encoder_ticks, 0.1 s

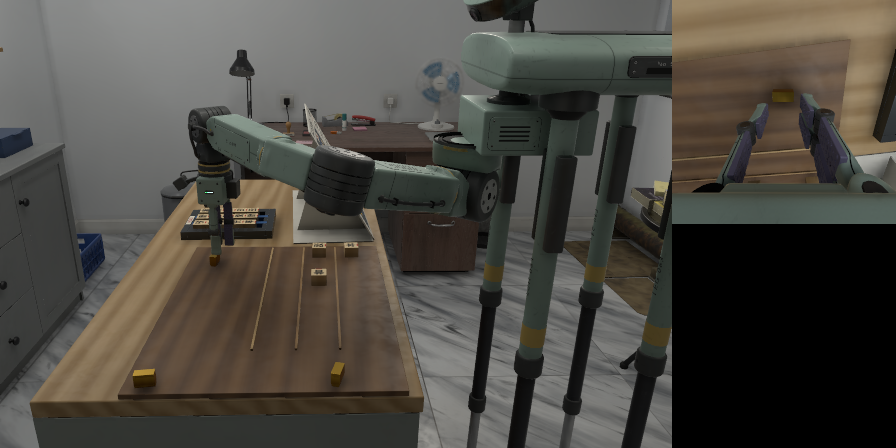R joints -50 104 83 100 75 94 -46, 725 -19 60, 0 0 -100, -10 -99 0, 40. Torso joints 609. Base. Camera 488 1073 508, -1 -94 -35, -100 1 0
1483,3232,2989,3190,2901,3123,1520,40,609,0,0,2048

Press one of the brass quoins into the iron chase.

1482,3222,3000,3196,2912,3113,1519,40,609,0,0,2048
